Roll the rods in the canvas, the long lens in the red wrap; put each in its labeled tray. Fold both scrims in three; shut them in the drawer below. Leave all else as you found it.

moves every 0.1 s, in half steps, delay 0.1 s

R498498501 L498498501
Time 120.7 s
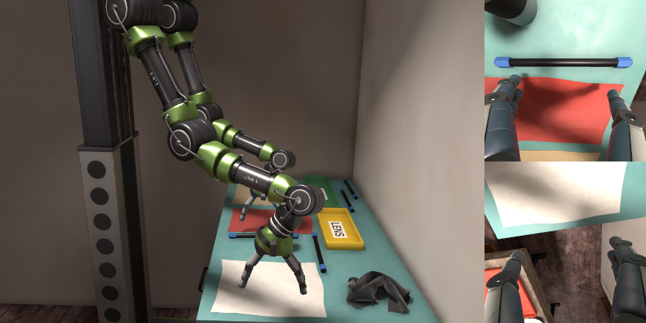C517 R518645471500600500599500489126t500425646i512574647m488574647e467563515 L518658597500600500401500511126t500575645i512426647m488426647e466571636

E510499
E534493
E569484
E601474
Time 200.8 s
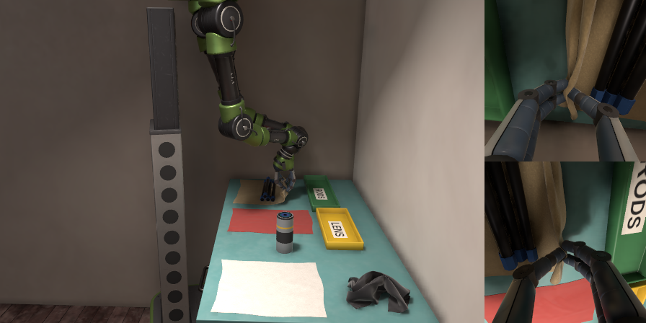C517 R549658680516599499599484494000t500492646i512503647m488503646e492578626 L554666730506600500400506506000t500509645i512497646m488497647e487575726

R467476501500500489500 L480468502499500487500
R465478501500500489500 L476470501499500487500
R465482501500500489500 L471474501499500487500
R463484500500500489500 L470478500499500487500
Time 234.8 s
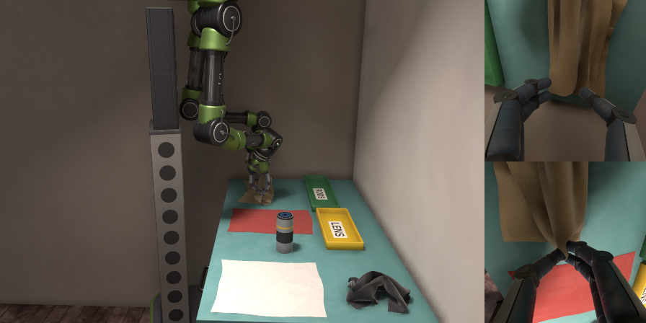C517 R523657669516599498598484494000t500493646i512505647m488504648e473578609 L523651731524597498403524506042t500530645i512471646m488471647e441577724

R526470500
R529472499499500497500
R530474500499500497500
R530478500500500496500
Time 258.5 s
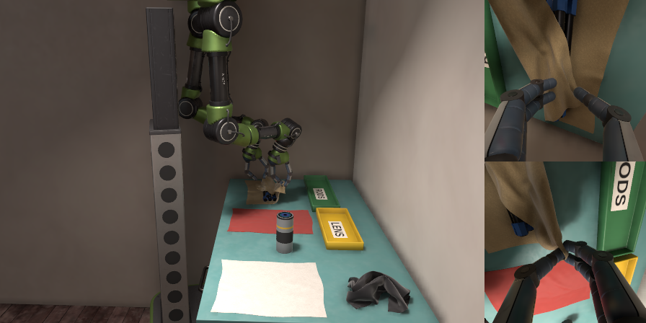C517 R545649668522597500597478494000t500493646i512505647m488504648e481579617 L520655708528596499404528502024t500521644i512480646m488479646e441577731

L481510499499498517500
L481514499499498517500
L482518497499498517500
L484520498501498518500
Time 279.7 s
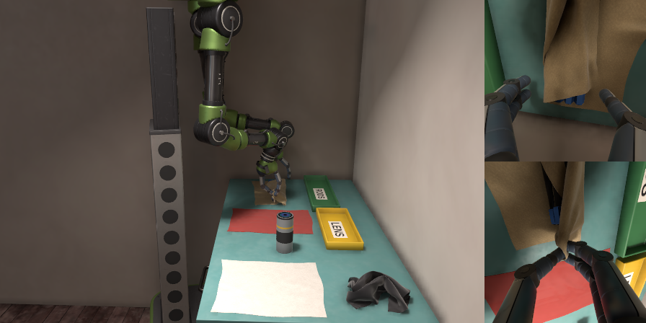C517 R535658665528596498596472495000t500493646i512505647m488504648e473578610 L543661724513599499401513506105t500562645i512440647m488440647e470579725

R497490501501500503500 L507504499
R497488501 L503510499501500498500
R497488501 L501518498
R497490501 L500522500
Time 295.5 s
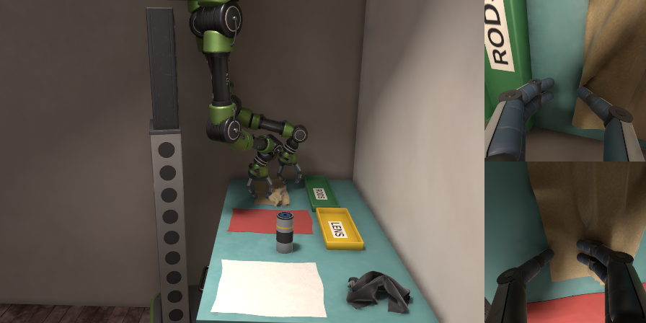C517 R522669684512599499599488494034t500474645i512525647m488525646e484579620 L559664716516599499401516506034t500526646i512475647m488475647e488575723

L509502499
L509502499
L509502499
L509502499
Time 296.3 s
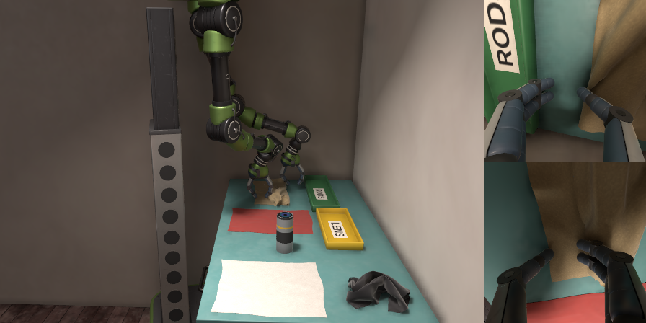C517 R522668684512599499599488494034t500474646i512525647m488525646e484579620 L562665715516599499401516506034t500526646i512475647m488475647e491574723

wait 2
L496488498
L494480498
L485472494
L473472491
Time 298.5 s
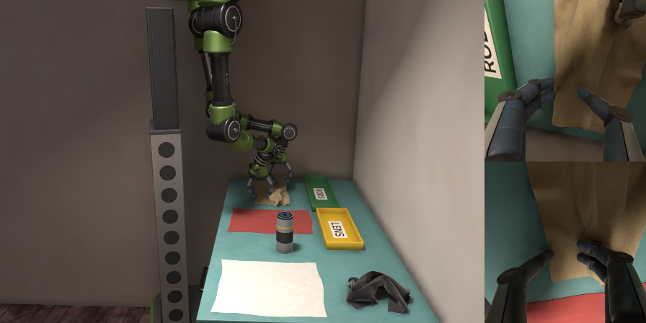C517 R522668684512599499599488494034t500474646i512525647m488525646e484579620 L546660710516599499401516506034t500526646i512475647m488475647e473578723

L500508500
L500508500
L500508500
L498508499
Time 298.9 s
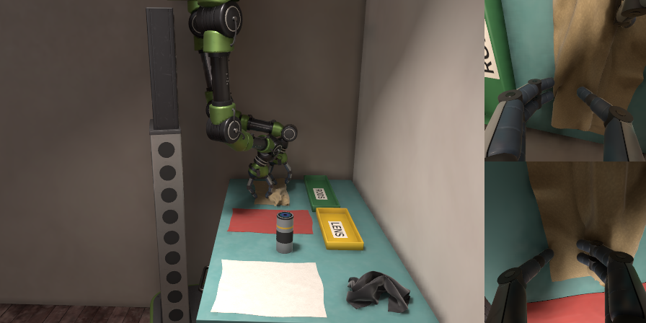C517 R522668684512599499599488494034t500474646i512525647m488525646e484579620 L546662710516599499401516506034t500526646i512475647m488475647e474578723

Rt500499500 L498508499
L498508499t500501500
L498508499
L498508499
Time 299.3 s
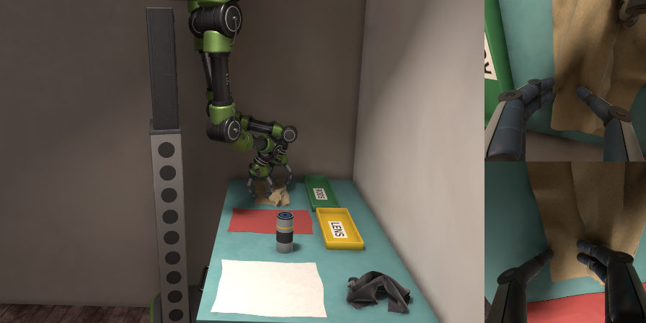C517 R522668684512599499599488494034t500474646i512525647m488525646e484579620 L546663710516599499401516506033t500525645i512475647m488475647e474578723

R498504499 L498508499
L498508499t500502500
R498502499
hold
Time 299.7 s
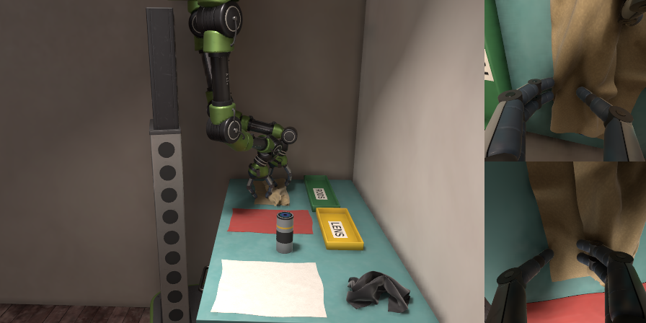C517 R522669684512599499599488494034t500474645i512525647m488525646e484579620 L546665710516599499401516506034t500526645i512475647m488475647e475578723

hold
hold
R498504499
hold
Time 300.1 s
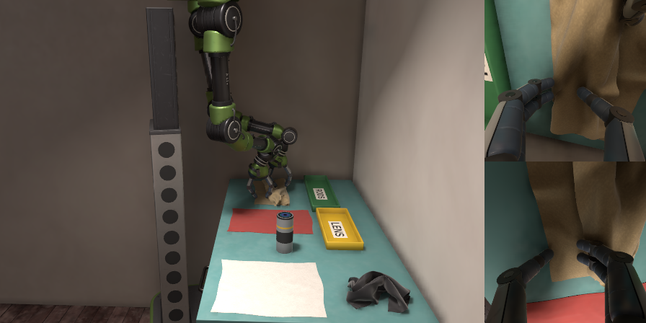C517 R522669684512599499599488494034t500474645i512525647m488525646e484579620 L546665710516599499401516506034t500527645i512475647m488475647e475578723

R498502499 L500500500
L504500502
L506500500
L506502500t500499500
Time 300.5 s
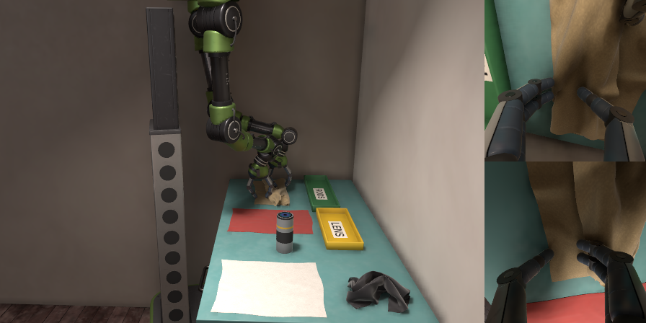C517 R522669684512599499599488494034t500474645i512525647m488525646e484579620 L547665710516599499401516506035t500527645i512475647m488475647e475578723

L507502499t500499500
R498504499 L507502499
L507502499
R498502499t500499501 L507502499
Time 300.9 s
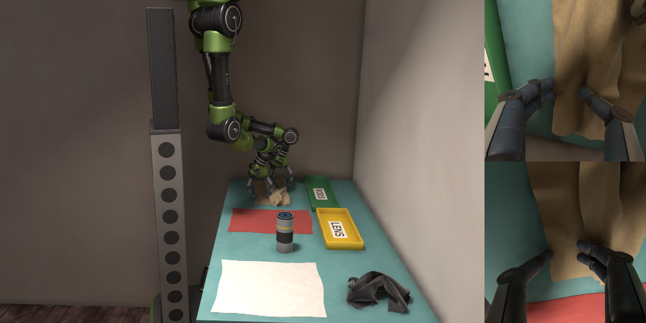C517 R522669684512599499599488494034t500474645i512525647m488525646e484579620 L548665710516599499401516506034t500526645i512475647m488475647e477577723

L507502499
L507502499
L506502500
R498504499 L506500500
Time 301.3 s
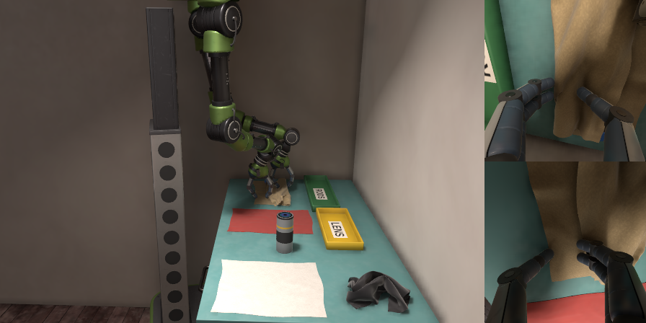C517 R522668684512599499599488494034t500474646i512525647m488525646e484579620 L549666709516599499401516506034t500526645i512475647m488475647e479577722

L506500500
L507500499
R498502499 L507500499
L507500499
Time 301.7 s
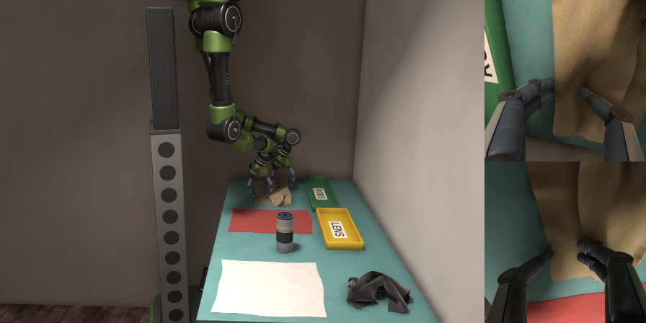C517 R522668684512599499599488494034t500474646i512525647m488525646e484579620 L551666709516599499401516506034t500526645i512475647m488475647e480577722

L507500499
L507500499
L507500499
Rt500499500 L506500500t500499501
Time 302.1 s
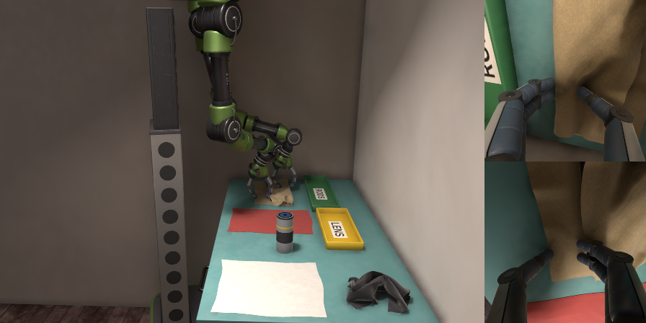C517 R522668684512599499599488494034t500474646i512525647m488525646e484579620 L552666709516599499401516506034t500526645i512475647m488475647e482577722

L506500500
L506500500
R498504499 L507500499
hold
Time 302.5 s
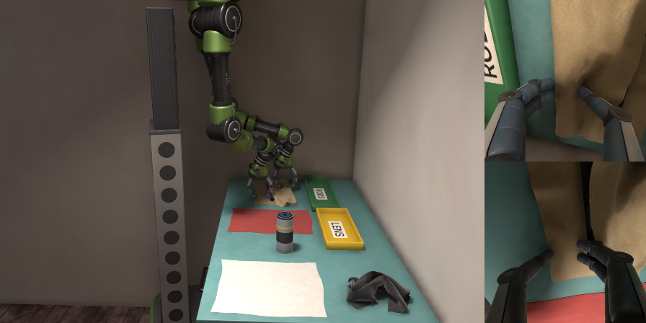C517 R522668684512599499599488494034t500474646i512525647m488525646e484579620 L553666709516599499401516506034t500526646i512475647m488475647e483576722

Lt500500499
R498502499
hold
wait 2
Rt500498500 Lt500499500
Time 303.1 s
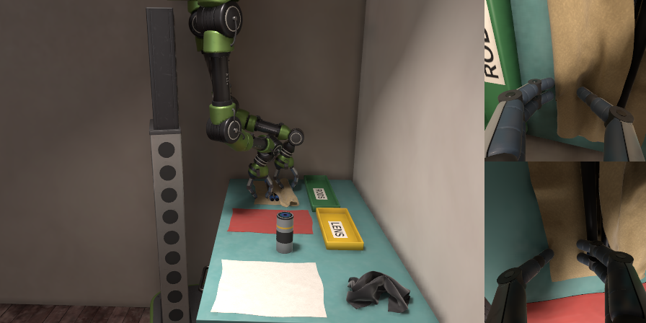C517 R522669684512599499599488494035t500474645i512525647m488525646e484579620 L554666709516599499401516506034t500526645i512475647m488475647e483576722

hold
L498498499
R498504499 L498490499
L497478501
R498502499t500499501 L496468505
L493460512
L481462529t500501500
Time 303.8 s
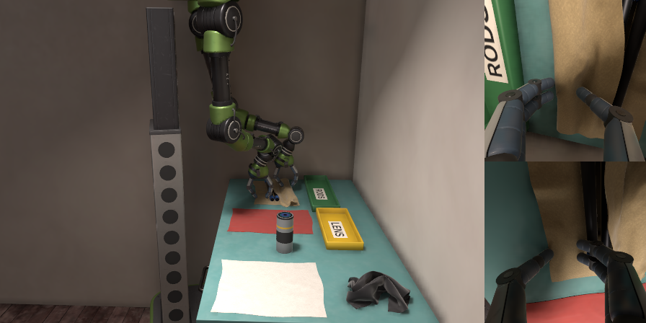C517 R522669684512599499599488494035t500474645i512525647m488525646e484579620 L554663710516599499401516506033t500525645i512475647m488475647e481577722

L470466546501500498500
R498504499 L463476558
L457484560
L458492558
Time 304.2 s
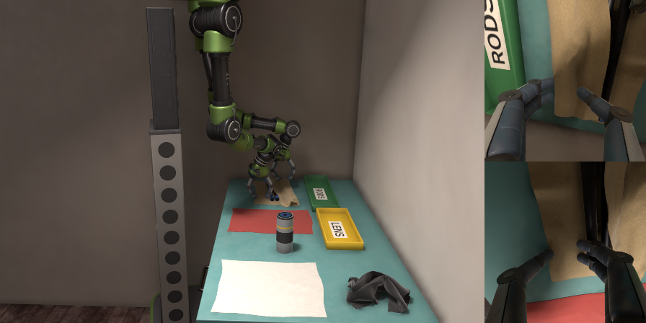C517 R522669684512599499599488494034t500474645i512525647m488525646e484579620 L549657717517599499402517506034t500526645i512475647m488475647e473578725

R498502499 L458496554
L457498551
L454500548
L450502546499500502500
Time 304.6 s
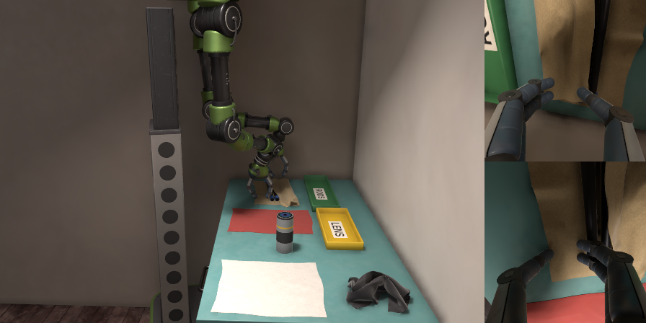C517 R522668684512599499599488494034t500474645i512525647m488525646e484579620 L542657726517599499402517506034t500526645i512475647m488475647e465579726

L451504545
L456504538
L467504527502500501500
L480502516
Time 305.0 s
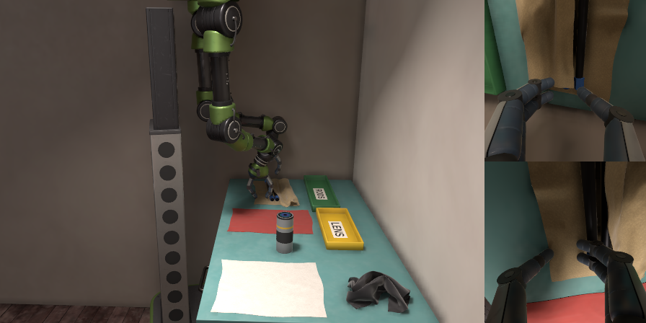C517 R522668684512599499599488494034t500474645i512525647m488525646e484579620 L534657733516599498401516506034t500526645i512475647m488475647e459579725

R499504497
hold
hold
R498502499 L493500497t500496500i500505500m500504500
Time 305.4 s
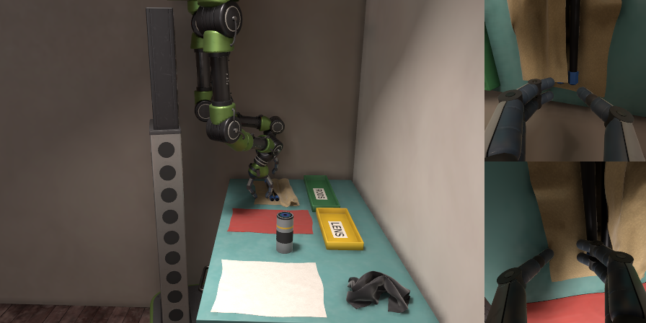C517 R522668684512599499599488494035t500474646i512525647m488525646e484579620 L533657735516599499401516506034t500526645i512475647m488475647e458579725

R498502499500500500500 L486500496499500502500t500495500m500505500
L477502493501500503500m500505500
R498504499501500503500 L471502492500500504500t500497499i500503499m500502499
R498504499501500503500 L467506491t500491497i500507498m500507498
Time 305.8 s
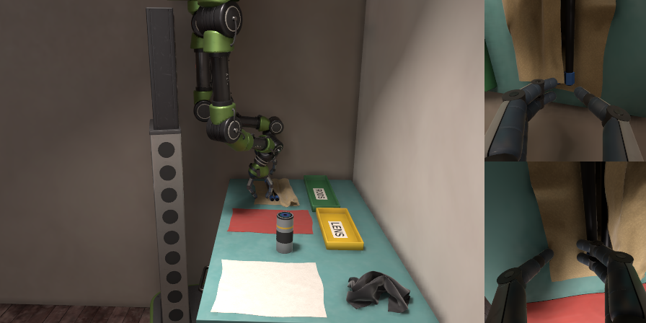C517 R522669684511599499599489494034t500474646i512525647m488525646e484579620 L530658734514599499401514506024t500522645i512480647m488480646e456579725

R498504499501500503500 L467508491500500504500t500497499i500503499m500502499
R498504499501500503500 L470510489500500504500t500495499i500505499m500505499
R499504497501500503500 L472512488500500504500t500504502i500497501m500497501
R499504497500500504500 L476512490500498504500
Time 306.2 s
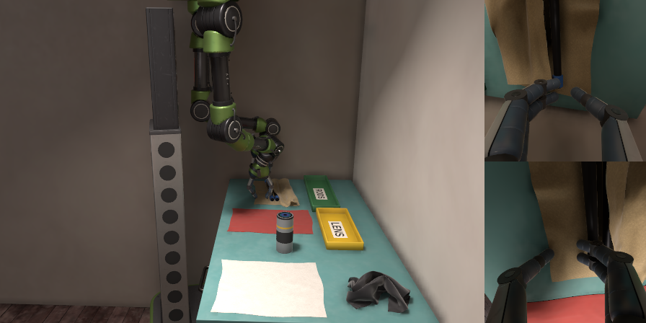C517 R522669684509600500599491494034t500475645i512525647m488525646e484579621 L525660733512599499401512506015t500517644i512485645m488484645e453579725

L479514489500500504500i500496501
R498504499 L480518490500500506500
R498504499499500502500 L483522489501500507500
R498506499501500503500 L485526489501500507500
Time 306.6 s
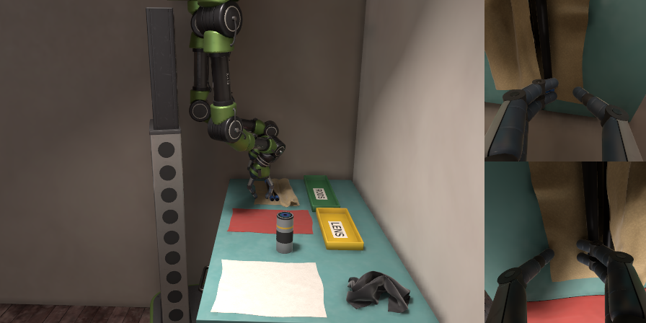C517 R522669684507600500600493494034t500475645i512525647m488525646e485579621 L522663731508600499401508506023t500520645i512481646m488480646e453579725

R499506497500500504500t500497501 L488526488501500507500
L490524492500500506500
L494518493
hold
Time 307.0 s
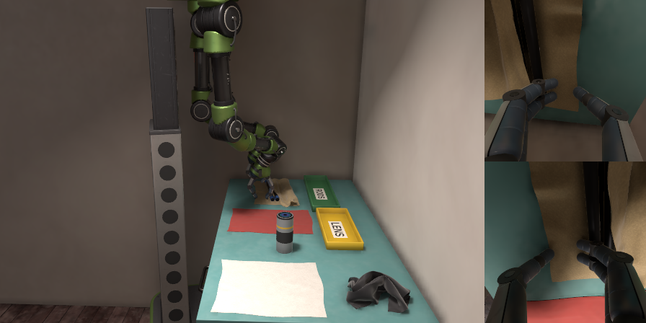C517 R522669684504600500600496494034t500475645i512525647m488525646e486579622 L520667729505600500400505506023t500520645i512481646m488480646e455579725

hold
hold
Rt500496501 L498500499
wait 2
L498502499
L498504499
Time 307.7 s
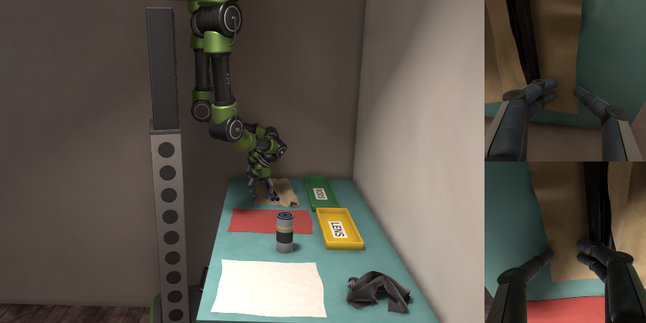C517 R522669684504600500600496494034t500474645i512525647m488525646e486579622 L520667729505600500400505506023t500520645i512481646m488480646e455579725

L498508499
L500510500
Rt500496501m500500501 L500508500
L498506499
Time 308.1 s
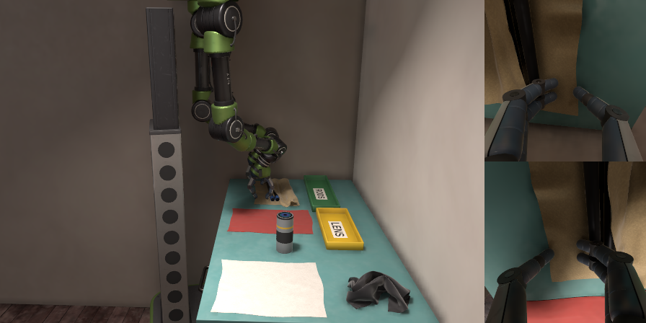C517 R522669684504600500600496494034t500474645i512525647m488525646e486579622 L520669729505600500400505506023t500520645i512481646m488480646e456579725

L498504499
Rt500495501
L498502499500500500500
hold
Rm500501499
Lt500501501
Rt500495502
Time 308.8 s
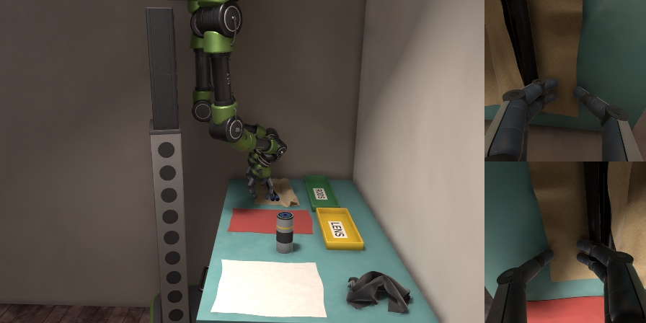C517 R522669684505600500600495494034t500474645i512525647m488525647e486579622 L520669729504600500400504506022t500520645i512481646m488480646e456579725

R496504498
Rt500490501i500504500m500505500 Lt500507500i500495500m500496500
R499506497t500480500i500513500m500513500 L503502499t500517500i500487500m500487500
R501506498t500471499i500518500m500518500 L504502500t500528499i500479500m500479500
R503506497t500472498 L505502498t500530499i500482500m500482500
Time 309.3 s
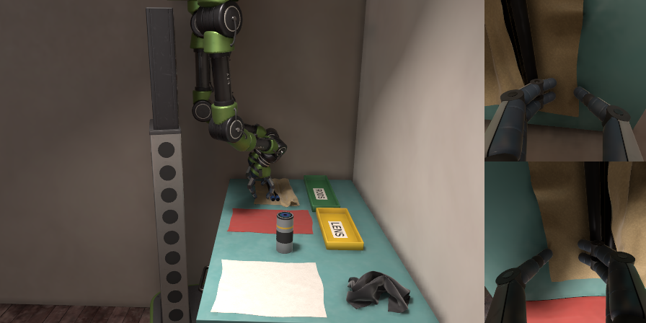C517 R523669684504600500600496494050t500466646i512532647m488533646e486579622 L521669729504600500400504506037t500528645i512473647m488473646e457579725

R503504497t500478498 L504502500t500525498i500488500m500488500
R504504495 L505502498t500517498
R505502498t500495499 L504500500t500508499
R507500499t500501500 L507500499t500495501
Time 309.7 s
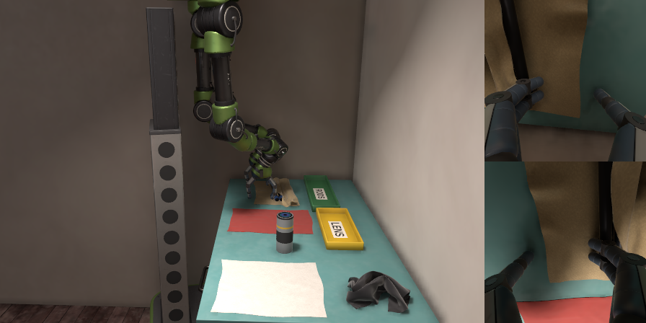C517 R524669684504600500600496494085t500441644i512543647m488544646e486579623 L522670729504600500400504506080t500556643i512459647m488459646e458579725

R507500499t500505501 L507498499t500488502
R507500499t500508502i500501500 L507500499t500487502
R507500499t500510502 L507500499t500488502
R507500499t500511501 L509502499t500491501
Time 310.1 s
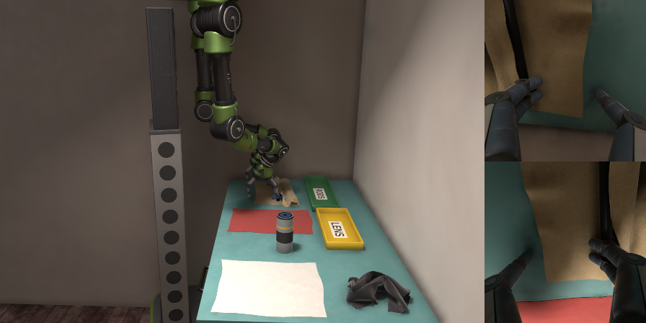C517 R525669683504600500600496494083t500444644i512543647m488544646e487579623 L523669729504600500400504506072t500548645i512458647m488459646e459579726

R510502498t500512501 L509502499t500492501
R510502498t500511501 L512502498t500493500
R510502498t500509501 L512502498
L512502498t500495500
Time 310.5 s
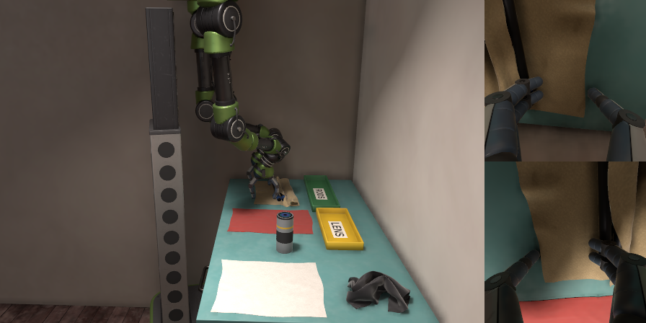C517 R526669683504600500600496494073t500453645i512543647m488544646e488579624 L524669729503600500400503506066t500542646i512458647m488459646e461579726

R503504499t500506500 L509502499
Lt500498500
hold
Lt500499500
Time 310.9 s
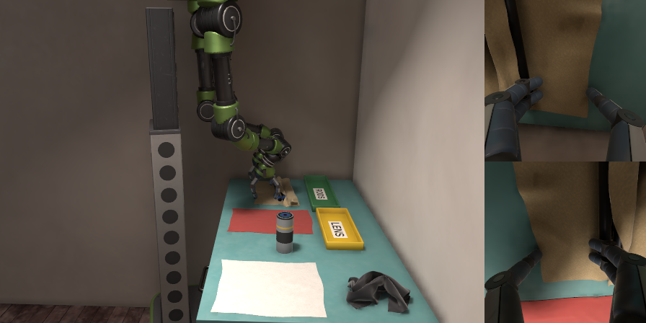C517 R527669683504600500600496494070t500456645i512543647m488544646e488579624 L525669729504600500400504506065t500541645i512458647m488459646e462579726

Rt500503500
Lt500500501
Lm500499501
Rt500502500 Lt500501501
Lt500501500m500498501
hold
